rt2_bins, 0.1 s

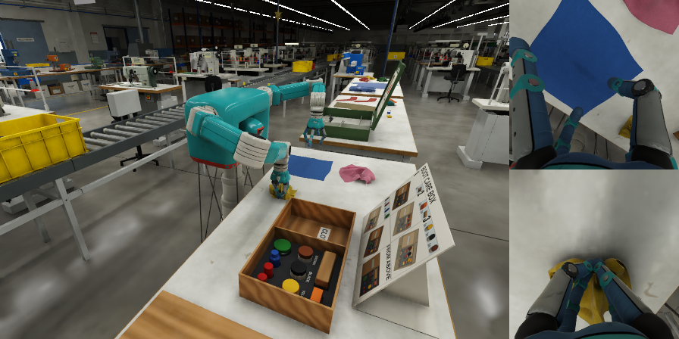R 322 -131 18, 1 1 -100, -83 56 0, 5, tips 0 -6 124, 6 0 128, 0 13 125, -12 0 125. L 362 224 159, 1 0 -100, 100 3 1, 50, tips 0 32 123, 92 0 112, 0 -31 123, -95 0 110. Base. Camera 676 -1057 616, -41 80 -43, 89 46 -1

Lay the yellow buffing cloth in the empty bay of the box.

0 128 129 130 128 128 128 255 128 128 128 128 128 128 128 128 128 128 128 128 128 128 128 128 128 128 153 128 128 128 128 128 128 128 128 128 128 128 128 128 128 128
